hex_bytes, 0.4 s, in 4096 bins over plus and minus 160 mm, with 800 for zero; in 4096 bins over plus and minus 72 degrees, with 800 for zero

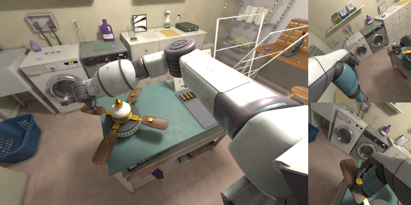R -380 566 496, 0 100 0, -39 0 92, 20, tips 21 37 153, 33 77 155, 9 76 155. L -592 128 60, 0 100 0, 42 0 -91, 119, tips 21 14 152, 30 -130 154, 6 -130 154. Base. Head -25 46. Camera 686, 0 72 69, 100 0 0

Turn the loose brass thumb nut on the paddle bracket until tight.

8038027F68047FA97BFF78219487837EA7797C47F57747B0800800800800800800000800800800800800800800800800800800800800800
